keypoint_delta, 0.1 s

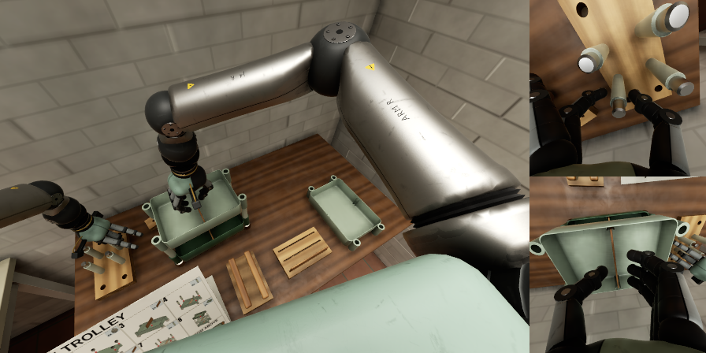R -209 517 318, -15 99 4, -85 -11 -51, 28, tips 0 -24 145, 23 22 147, 0 22 147, -23 22 147. L -560 738 274, -1 100 0, -100 -1 1, 31, tips 0 25 145, 23 -103 129, 0 -23 146, -23 -103 129. Base. Camera 830, 0 79 62, 100 0 0

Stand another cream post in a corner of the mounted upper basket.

R500500500504501503496500498t500499500i500500500m500500500r500500500 L500500500508501500491501500t500495500i500500500m500505500r500500500 B500500500
